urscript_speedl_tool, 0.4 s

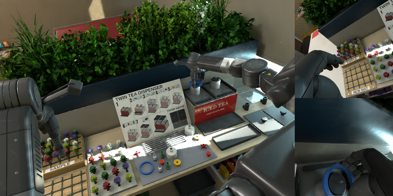R 215 641 1048, 1 100 1, 40 -1 92, 71, tips 14 4 124, 21 91 125, 4 90 125, -12 84 122, -27 83 111. L -289 358 371, 0 100 0, 51 0 -86, 96, tips 15 12 123, 21 -106 124, 4 -106 125, -13 -107 122, -28 -104 102. Base. Camera 1670, -7 56 82, 99 13 0

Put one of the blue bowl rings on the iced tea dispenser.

speedl(in_tool([0.000, -0.001, 0.050, 0.01, 0.00, 0.00]), a=5) # right
rq_move(106) # right
set_thumb([0.000, 0.000, 0.000]) # right
set_index([0.000, 0.000, 0.000]) # right
set_middle([0.000, 0.000, 0.000]) # right
set_ring([0.000, 0.000, 0.000]) # right
set_little([0.000, 0.000, 0.000]) # right
speedl(in_tool([0.000, 0.000, 0.000, 0.00, 0.00, 0.00]), a=5) # left
rq_move(0) # left
set_thumb([0.000, 0.000, 0.000]) # left
set_index([0.000, 0.000, 0.000]) # left
set_middle([0.000, 0.000, 0.000]) # left
set_ring([0.000, 0.000, 0.000]) # left
set_little([0.000, 0.000, 0.000]) # left
set_base([0.000, 0.000, 0.000])
